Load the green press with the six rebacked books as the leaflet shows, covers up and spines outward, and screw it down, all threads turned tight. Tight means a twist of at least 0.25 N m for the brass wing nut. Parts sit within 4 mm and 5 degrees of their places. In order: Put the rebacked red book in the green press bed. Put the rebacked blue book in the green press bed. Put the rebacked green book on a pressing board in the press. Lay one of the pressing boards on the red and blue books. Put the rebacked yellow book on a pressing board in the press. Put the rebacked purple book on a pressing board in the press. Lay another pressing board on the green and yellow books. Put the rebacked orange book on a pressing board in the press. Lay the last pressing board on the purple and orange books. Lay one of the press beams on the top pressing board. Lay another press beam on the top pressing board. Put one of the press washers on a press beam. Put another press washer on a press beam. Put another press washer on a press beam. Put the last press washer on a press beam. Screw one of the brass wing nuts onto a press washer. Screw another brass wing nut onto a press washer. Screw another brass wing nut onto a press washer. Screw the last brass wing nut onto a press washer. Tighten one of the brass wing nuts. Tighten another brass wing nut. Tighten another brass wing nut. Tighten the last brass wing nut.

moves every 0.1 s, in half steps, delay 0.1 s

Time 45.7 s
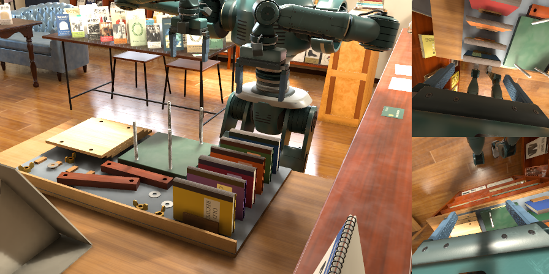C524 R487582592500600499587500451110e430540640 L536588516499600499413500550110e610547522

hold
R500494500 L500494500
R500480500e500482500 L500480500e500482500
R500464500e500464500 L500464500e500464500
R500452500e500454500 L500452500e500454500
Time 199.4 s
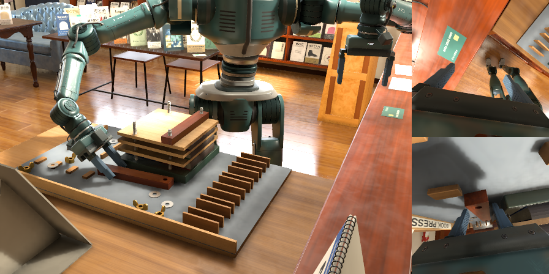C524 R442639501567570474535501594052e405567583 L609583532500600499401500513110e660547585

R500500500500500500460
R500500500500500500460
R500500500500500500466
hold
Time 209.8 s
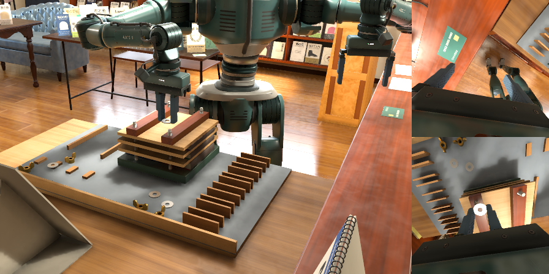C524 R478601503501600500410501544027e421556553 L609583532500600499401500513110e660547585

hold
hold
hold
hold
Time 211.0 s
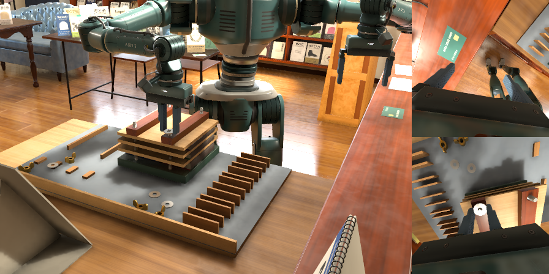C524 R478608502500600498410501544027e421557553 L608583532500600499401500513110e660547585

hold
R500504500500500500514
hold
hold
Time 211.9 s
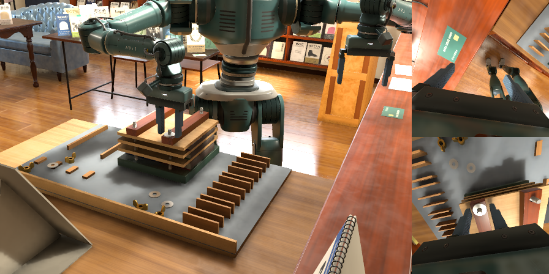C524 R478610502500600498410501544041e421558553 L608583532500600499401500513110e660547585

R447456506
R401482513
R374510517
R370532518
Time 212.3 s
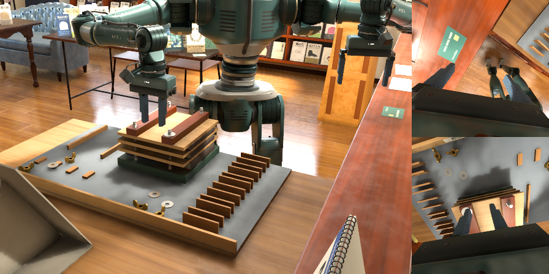C524 R464603504500600497410501544041e415555559 L609583532500600499401500513110e660547585

R374544517
R375548516
R375550516502500499500
R375552516
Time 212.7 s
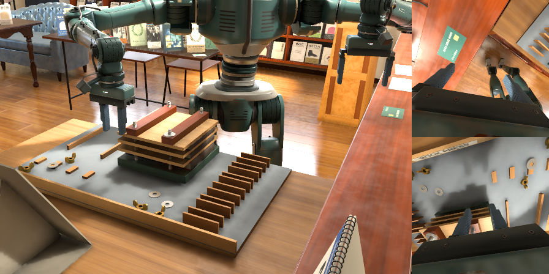C524 R437612507500600498410502544041e405554574 L609583532500600499401500513110e660547585

R377552518
R378550516
R378548516
R385548516501500502500
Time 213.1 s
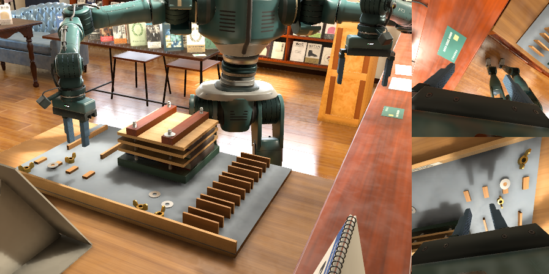C524 R412623510501600498410502545041e401553583 L608583532500600499401500513110e660547585

R409538513
R438526508
R470512503
R491504502
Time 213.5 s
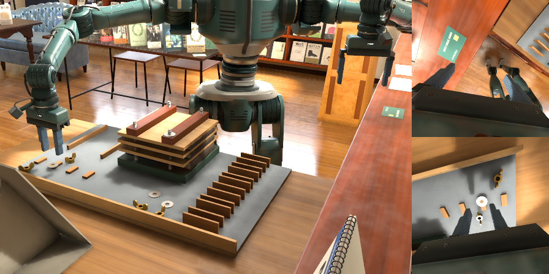C524 R394630512501600498411501545041e401554585 L608583532500600499401500513110e660547585

hold
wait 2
R502524499e503500488
R502548499
R502552499
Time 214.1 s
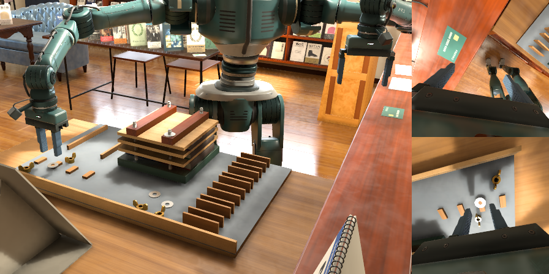C524 R394632512501600498411501545041e401554584 L608583532500600499401500513110e660547585

R500542500
R500522500
hold
hold
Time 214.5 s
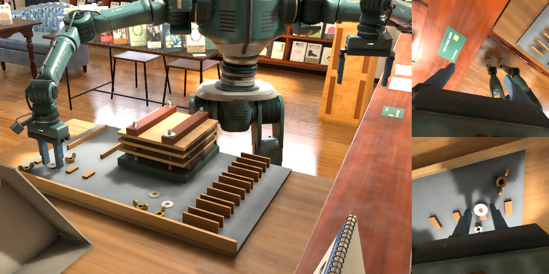C524 R394641511501600498411501545041e403557581 L608583532500600499401500513110e660547585

R498500501
R500500500500500500494
R500500500
R500500500500500500494
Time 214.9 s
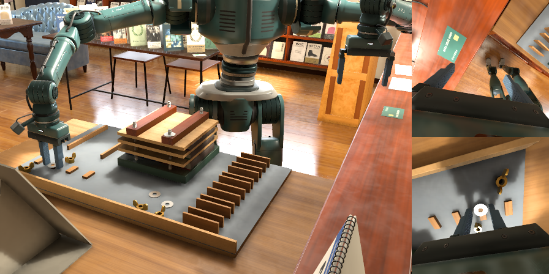C524 R394641512500600498411501545035e403557582 L608583532500600499401500513110e660547585

R500500500500500500494
R500500500500500500494
R500500500500500500494
hold
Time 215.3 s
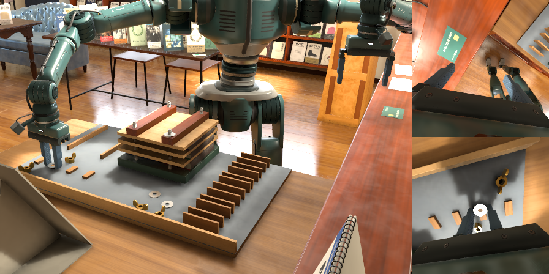C524 R394641512500600498411501545029e403557582 L608583532500600499401500513110e660547585

R500500500500500500494
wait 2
R504478499
R514456499
R543436500
R574432503
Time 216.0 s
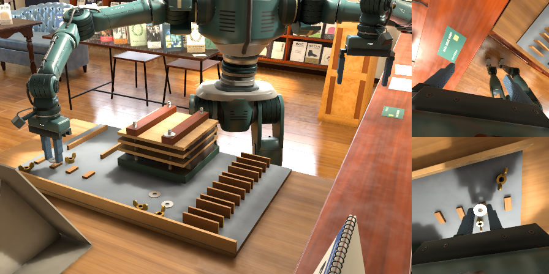C524 R396635512500600498411501545029e402555583 L608583532500600499401500513110e660547585

R594430503
R601430502
R604432503
R604432503
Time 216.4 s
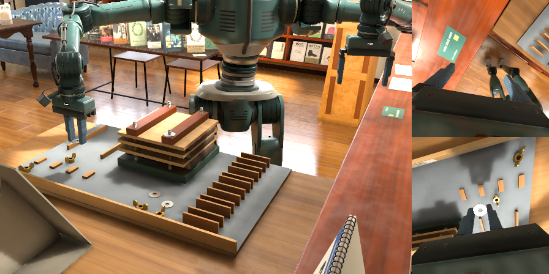C524 R416620513500600498410501544029e400551586 L608583532500600499401500513110e660547585

R605434502
R604434500
R604442500
R601456502e517502456
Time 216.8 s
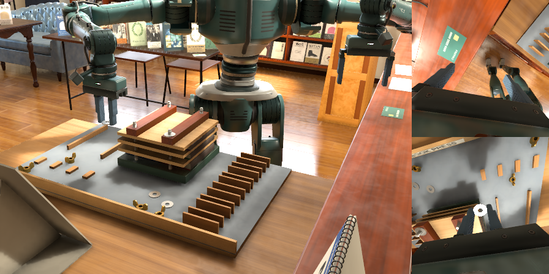C524 R437606514500600498410501544029e402551582 L608583532500600499401500513110e660547585

R582474502e518500458
R557488501
R530498502
hold
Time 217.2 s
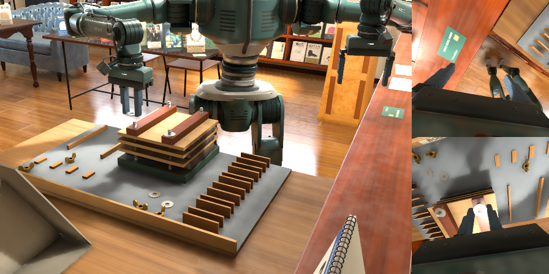C524 R453601514500600499410501544029e405551574 L609583532500600499401500513110e660547585

hold
hold
hold
R502514499
R502528499
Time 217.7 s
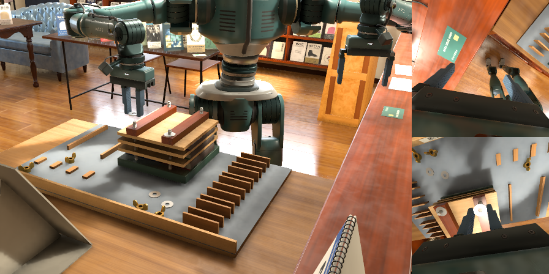C524 R453601514500600499410501544029e405551573 L608583532500600499401500513110e660547585

R500530500
R500522500
R500518500
R500518500
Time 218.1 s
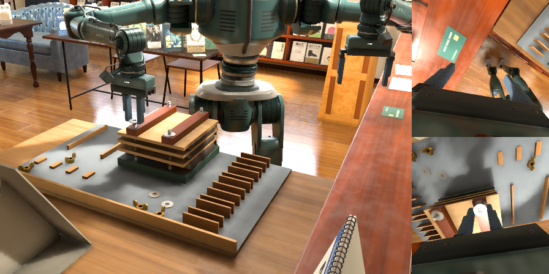C524 R453607514500600499410501544029e406553573 L608583532500600499401500513110e660547585

R500518500
R500516500
R500510500
R500504500500500500513
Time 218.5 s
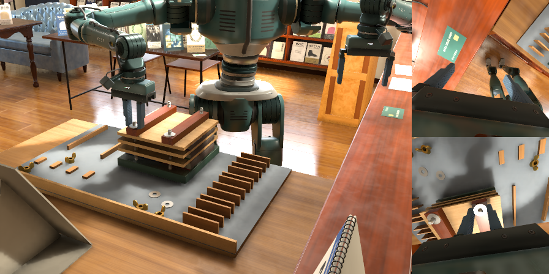C524 R453610514501600499410501544029e406554573 L608583532500600499401500513110e660547585

hold
hold
hold
hold
